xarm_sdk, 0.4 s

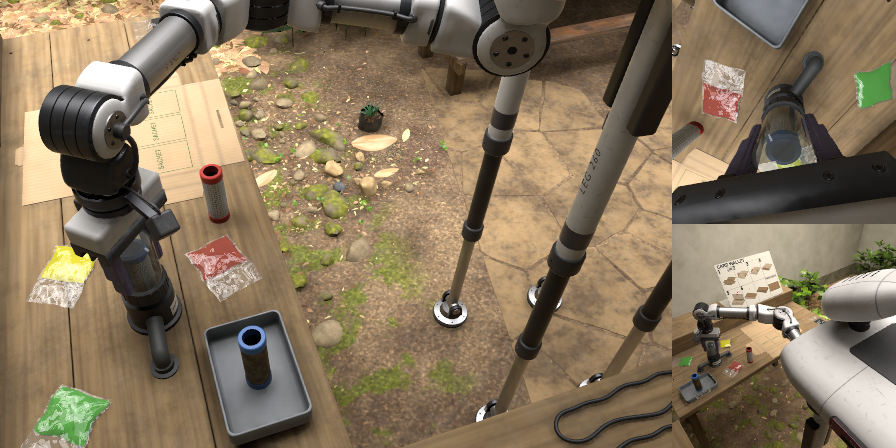R 793 230 900, 0 0 -100, 59 81 0, 52. Camera 659 751 1517, -14 -65 -75, -98 21 0
arm.set_servo_cartesian([792.6, 230.5, 900.4, 179.9, -0.1, 144.0])
arm.set_gripper_position(398)

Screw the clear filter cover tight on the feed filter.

arm.set_servo_cartesian([792.3, 229.4, 900.5, 179.9, -0.1, 94.5])
arm.set_gripper_position(302)
